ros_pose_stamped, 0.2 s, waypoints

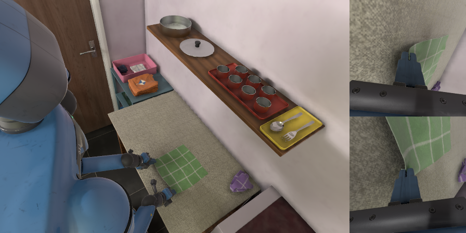R 412 -48 28, 71 13 -69, 70 -5 71, 2. L 411 178 29, 72 0 -70, 70 0 72, 2. Base. Camera 122 -367 1147, 40 53 -75, 84 -54 7
right_pose: {position: {x: 0.4125, y: -0.0483, z: 0.0284}, orientation: {x: 0.647, y: 0.652, z: 0.325, w: 0.224}}
right_gripper: {position: 0.0017}
left_pose: {position: {x: 0.4112, y: 0.1784, z: 0.0290}, orientation: {x: 0.651, y: 0.652, z: 0.276, w: 0.275}}
left_gripper: {position: 0.0019}
base: {forward: 0.0000, left: 0.0000, turn_left: 0.000}

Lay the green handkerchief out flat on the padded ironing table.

right_pose: {position: {x: 0.4103, y: -0.0485, z: 0.0291}, orientation: {x: 0.650, y: 0.649, z: 0.324, w: 0.226}}
right_gripper: {position: 0.0157}
left_pose: {position: {x: 0.4100, y: 0.1777, z: 0.0297}, orientation: {x: 0.651, y: 0.652, z: 0.276, w: 0.275}}
left_gripper: {position: 0.0159}
base: {forward: -0.0001, left: 0.0000, turn_left: 0.000}
